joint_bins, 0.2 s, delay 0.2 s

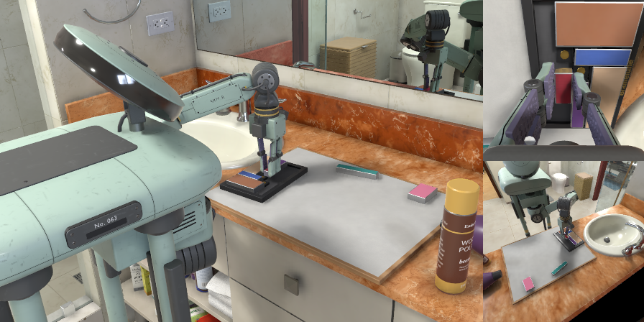R joints -79 112 60 109 -122 -108 129, 591 118 67, 0 0 -100, -18 98 0, 22. Torso joints 560. Base. Camera -269 -825 673, 57 71 -42, 76 -65 -6

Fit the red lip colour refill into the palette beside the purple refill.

128 126 129 130 129 129 128 31 128 128 128 128
